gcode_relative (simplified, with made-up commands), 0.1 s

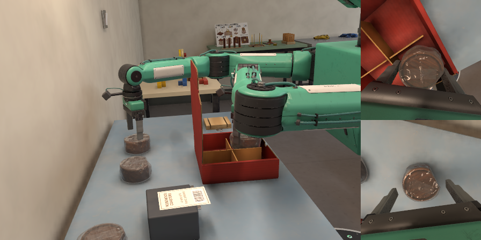R 795 -168 75, 4 2 -100, 38 -92 0, 110. L 415 -58 71, 4 -3 -100, -67 -74 0, 91. Base. Camera 645 960 492, -2 -95 -32, -100 4 -6

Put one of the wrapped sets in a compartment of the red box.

T1 G91 G1 X0.3 Y0.9 Z-8.0
T2 G91 G1 X0.5 Y-0.2 Z-6.8 A0.0 B0.0 C0.0 S83.2
